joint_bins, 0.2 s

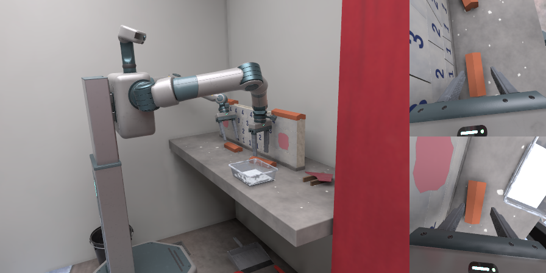R joints 101 28 -126 90 -78 60 132, 657 -196 73, 0 0 -100, -98 -22 0, 74. L joints 91 37 -111 87 -68 52 128, 666 150 75, -1 -41 -91, -100 2 0, 74. Torso joints 723. Base. Camera -245 -1559 592, 38 89 -25, 91 -41 -6

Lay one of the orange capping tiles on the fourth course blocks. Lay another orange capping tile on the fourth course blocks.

126 126 129 122 130 129 124 148 127 125 129 121 130 131 124 148 128 128 128 128
